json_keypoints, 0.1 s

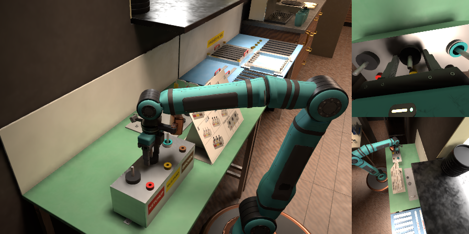R 455 207 948, 0 0 -100, 9 -100 -1, 64. Base. Camera -27 892 1666, 41 -73 -54, -86 -51 3
{"arm": {"points": [455.6, 206.1, 1067.6, 451.2, 248.4, 947.8, 458.7, 164.9, 947.4]}, "base": [0.0, 0.0, 0.000]}

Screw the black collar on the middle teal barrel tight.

{"arm": {"points": [455.9, 206.8, 1067.6, 445.0, 247.8, 947.8, 465.6, 166.5, 947.4]}, "base": [0.0, 0.2, 0.000]}
